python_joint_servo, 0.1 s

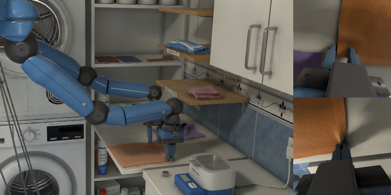R joints 2 40 57 0 -100 -90, 653 -236 15, -3 1 -100, 100 -3 -3, 6. L joints -19 54 29 14 -82 -75, 663 -43 17, -4 -24 -97, -100 5 3, 34. Torso joints 681. Base. Camera -9 -1657 677, 35 90 -25, 94 -35 3
right.servo_j([0.039, 0.703, 1.001, 0.005, -1.738, -1.574])
right.gripper.move(0.006)
left.servo_j([-0.332, 0.950, 0.513, 0.247, -1.427, -1.315])
left.gripper.move(0.034)
torso.move(0.681)
base.move(0.000, 0.000, 0.000)

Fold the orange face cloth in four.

right.servo_j([0.039, 0.703, 0.992, 0.005, -1.730, -1.574])
right.gripper.move(0.007)
left.servo_j([-0.334, 0.950, 0.504, 0.248, -1.418, -1.316])
left.gripper.move(0.030)
